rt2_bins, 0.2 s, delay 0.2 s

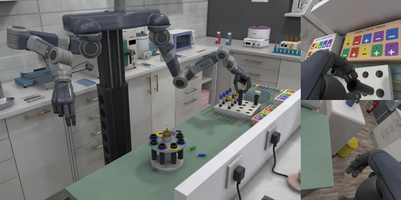R 379 -439 246, 0 0 -100, 92 -39 0, 45, tips 15 17 124, 24 77 125, 7 77 126, -10 40 66, -21 39 60. L 438 505 152, 0 1 -100, -70 -71 -1, 20, tips 15 -28 124, 24 -63 125, 6 -63 125, -10 -42 56, -22 -41 51. Base. Camera 1278 -729 677, -75 54 -38, 59 80 -2

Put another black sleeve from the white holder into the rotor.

0 128 128 128 128 128 128 134 128 128 128 128 128 128 128 128 128 128 128 128 128 128 128 137 91 132 128 128 124 241 128 128 128 128 128 128 128 128 128 128 128 128 128 128 128 128 128 128
